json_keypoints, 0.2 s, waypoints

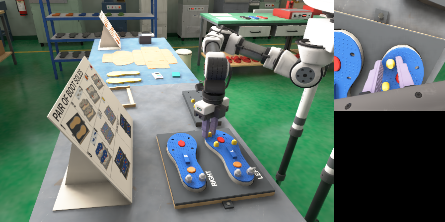R 615 199 50, 0 0 -100, -78 -63 0, 25. Base. Camera 743 902 510, 2 -88 -48, -100 -3 2
{"arm": {"points": [614.9, 199.3, 170.0, 632.2, 213.3, 49.9, 596.9, 184.7, 50.0]}, "base": [0.0, 0.0, 0.000]}

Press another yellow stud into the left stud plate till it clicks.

{"arm": {"points": [613.5, 200.1, 170.3, 631.3, 213.7, 50.2, 596.1, 185.0, 50.3]}, "base": [0.2, -0.1, 0.000]}
